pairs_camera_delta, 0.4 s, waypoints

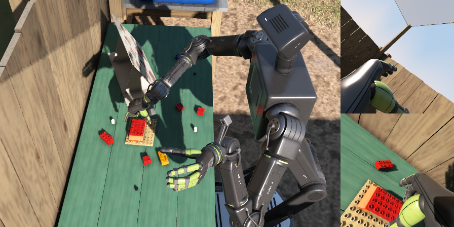R -150 34 1900, 0 66 75, -99 -9 7, 69, tips 15 -11 123, 15 104 124, 6 44 74, -10 40 66, -21 39 59. L -7 127 1082, -98 -4 -21, -17 -45 88, 96, tips 15 12 123, 21 -106 124, 4 -106 125, -13 -107 122, -28 -104 102. Base. Camera 1512, 2 -67 -74

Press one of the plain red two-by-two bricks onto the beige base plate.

R: position x=+1 y=-1 z=-4 rotation rx=-0.6 ry=-0.1 rz=-0.6 grip=-15 thumb thumb_x=+0 thumb_y=+16 thumb_z=+2 index index_x=+0 index_y=-16 index_z=+1 middle middle_x=+0 middle_y=+0 middle_z=+0 little little_x=+0 little_y=+0 little_z=+0 | L: position x=+0 y=+0 z=+0 | base forward=+0 left=+0 turn_left=+0.0
